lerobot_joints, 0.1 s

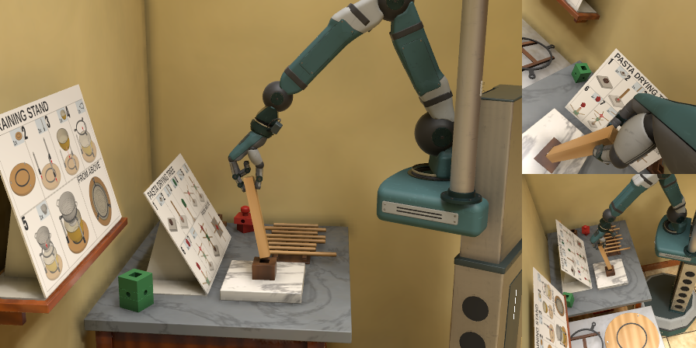R joints -29 15 121 18 2, 460 241 258, -19 -8 -98, 87 45 -20, 11, tips 15 27 125, 15 61 126, 6 45 63. Torso joints 695. Base. Camera -518 1695 754, 53 -81 -26, -84 -54 0
{"j1.pos": -29.0, "j2.pos": 15.2, "j3.pos": 121.2, "j4.pos": 18.1, "j5.pos": 2.1, "grip.pos": 11, "thumb_x.pos": 15.3, "thumb_y.pos": 27.5, "thumb_z.pos": 124.5, "index_x.pos": 15.2, "index_y.pos": 61.3, "index_z.pos": 126.2, "middle_x.pos": 6.4, "middle_y.pos": 45.2, "middle_z.pos": 63.0, "t1.pos": 694.9, "forward.pos": 0.0, "left.pos": 0.0, "turn_left.pos": 0.0}

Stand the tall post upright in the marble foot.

{"j1.pos": -29.6, "j2.pos": 16.0, "j3.pos": 121.4, "j4.pos": 17.1, "j5.pos": 2.3, "grip.pos": 0, "thumb_x.pos": 16.0, "thumb_y.pos": 40.0, "thumb_z.pos": 121.5, "index_x.pos": 16.8, "index_y.pos": 49.1, "index_z.pos": 122.6, "middle_x.pos": 6.4, "middle_y.pos": 45.2, "middle_z.pos": 63.3, "t1.pos": 694.9, "forward.pos": 0.3, "left.pos": 0.0, "turn_left.pos": 0.0}
